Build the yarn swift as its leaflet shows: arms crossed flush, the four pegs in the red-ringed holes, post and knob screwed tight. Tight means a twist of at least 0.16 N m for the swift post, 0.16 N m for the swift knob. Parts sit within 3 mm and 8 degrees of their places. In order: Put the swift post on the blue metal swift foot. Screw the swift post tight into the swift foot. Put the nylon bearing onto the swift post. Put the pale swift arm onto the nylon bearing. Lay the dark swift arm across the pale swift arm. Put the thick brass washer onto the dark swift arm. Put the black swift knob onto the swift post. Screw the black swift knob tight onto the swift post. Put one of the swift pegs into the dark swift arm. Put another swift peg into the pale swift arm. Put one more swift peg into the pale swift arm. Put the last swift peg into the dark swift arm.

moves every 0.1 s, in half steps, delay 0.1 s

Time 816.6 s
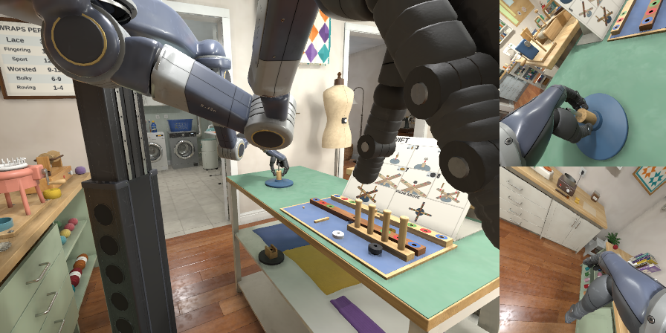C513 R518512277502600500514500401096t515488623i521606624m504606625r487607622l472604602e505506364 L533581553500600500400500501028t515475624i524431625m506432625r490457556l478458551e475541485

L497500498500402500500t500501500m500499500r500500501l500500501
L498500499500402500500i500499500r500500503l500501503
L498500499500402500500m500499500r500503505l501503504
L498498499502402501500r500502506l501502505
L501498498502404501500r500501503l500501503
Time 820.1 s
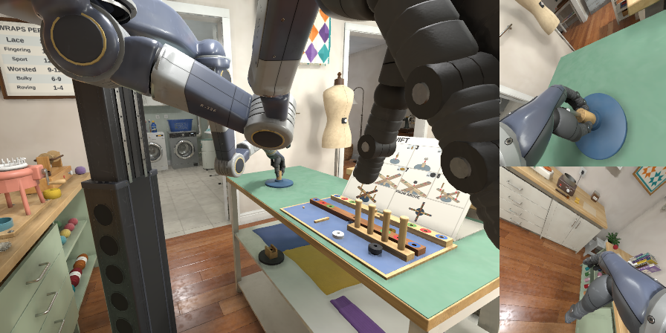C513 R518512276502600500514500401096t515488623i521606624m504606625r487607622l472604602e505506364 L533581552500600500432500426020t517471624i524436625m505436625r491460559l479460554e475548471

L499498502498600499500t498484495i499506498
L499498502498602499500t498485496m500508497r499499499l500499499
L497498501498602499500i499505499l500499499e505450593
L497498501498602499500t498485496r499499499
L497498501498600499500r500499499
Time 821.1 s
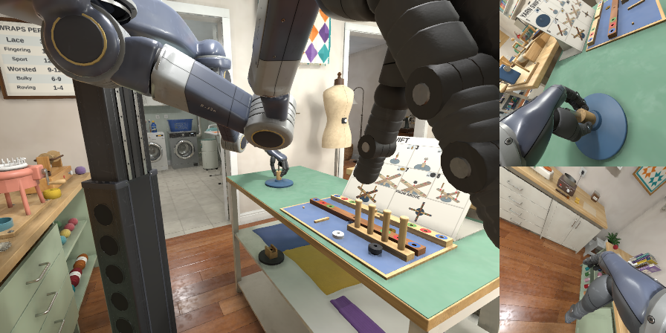C513 R519513276502600500514500401096t515488623i521606624m504606625r487607622l472604602e505506364 L533581552501600500413500550021t516471624i524435625m506435625r490457556l478458551e479529500

Lt498485496i499505499m500508497
hold
L498496499500496500500t498491498i499503499m500505498
L498498499500492500500t500498500i500501500m500501500
L500498500500478500500t500501500i500499500m500499500
L498498499500454500500t500502500i500497500m500497500
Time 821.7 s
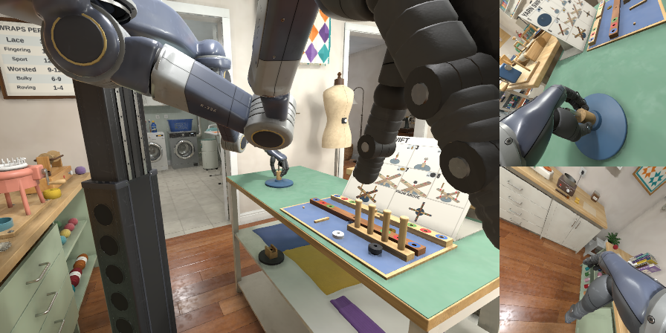C513 R518512276502600500514500401096t515488623i521606624m504606625r487607622l472604602e505506364 L533581552500600500411500546023t516473625i524435625m507435625r490457556l478458551e479531499

L498500499500430500500t500503500i500496500m500496500
L497500498500410500500
L498500496500400500500m500498500
L499498497500396500500r500500503l500501503
L498498499500396500500i500499500r500502506
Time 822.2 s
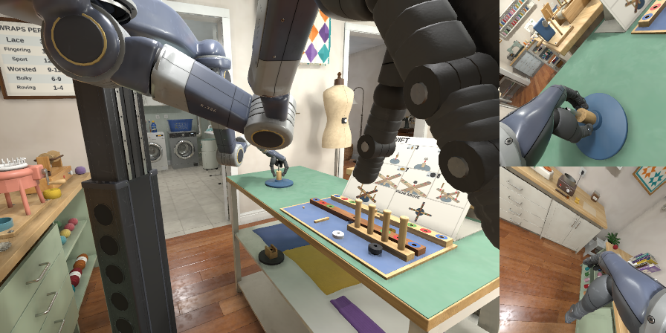C513 R518512276502600500514500401096t515488623i521606624m504606625r487607622l472604602e505506364 L533582552500600500404500471030t516476625i524431625m507431625r490457556l478458551e475545478

L498498499500396500500r500501504l501502506
L500498500500398500500r500503504e522514446
L500498500502400501500t499500500r500501504l500500503e544506456
L499500497501400503500r500502503l500500502e551498472
L499502497499398502500r500500502
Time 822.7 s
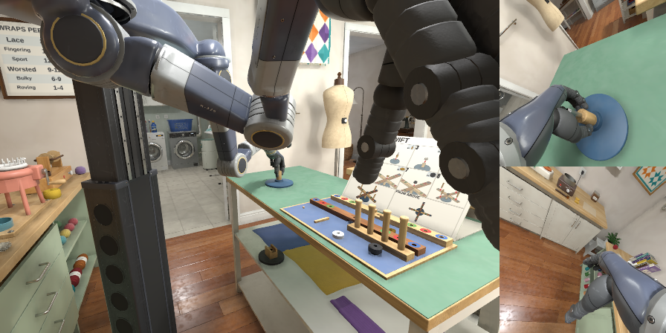C513 R518513276502600500514500401096t515488623i521606624m504606625r487607622l472604602e505506364 L533581553501600500469500405031t515476625i524430625m507430625r490460564l478460558e482548464

L499500497499396502500r500500502
L498500499501394503500l500500501
L500498500501394503500
L501498498499394502500
L499498497499394502500
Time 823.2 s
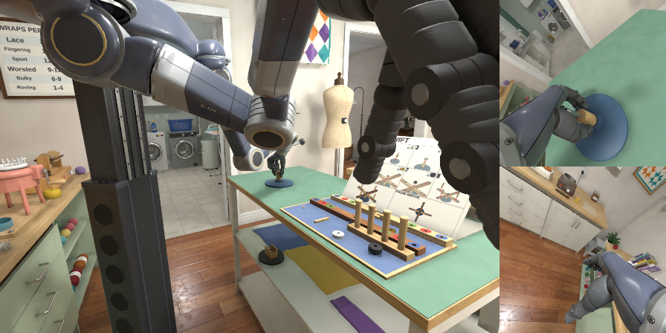C513 R518512276502600500514500401096t515488623i521606624m504606625r487607622l472604602e505506364 L533582553501600501561500421031t515476625i524430625m507430625r490460566l478460559e500540472

L499496497499402502500
L499496497499410502500
L498496496499438502500
L497494498500474500500
hold
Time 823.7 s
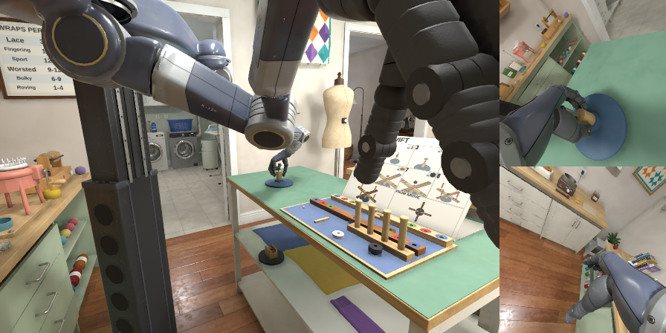C513 R519512277502600500514500401096t515488623i521606624m504606625r487607622l472604602e505506364 L533582552499600500599501484031t515476625i524430625m507430625r490460566l478460559e513523485

hold
hold
hold
L498500499500502500500t500493500i499506500m500505500
L498498499500504500500i499510500
